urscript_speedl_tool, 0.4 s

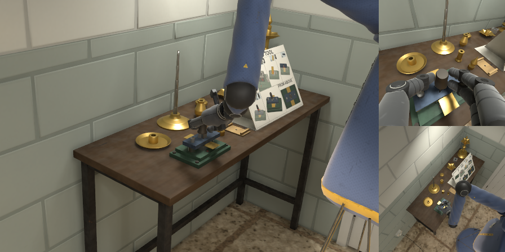R 87 628 1413, -30 60 74, 92 -1 39, 28, tips 0 -26 176, 15 24 178, -15 25 178. Base. Camera 741, 2 41 91, 100 -6 0

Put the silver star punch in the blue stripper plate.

speedl(in_tool([0.043, 0.001, -0.078, 0.00, 0.00, 0.00]), a=5)
rq_move(172)
set_thumb([0.000, -0.017, 0.000])
set_index([0.000, 0.016, 0.000])
set_middle([0.000, 0.013, 0.000])
set_base([0.000, 0.000, 0.000])
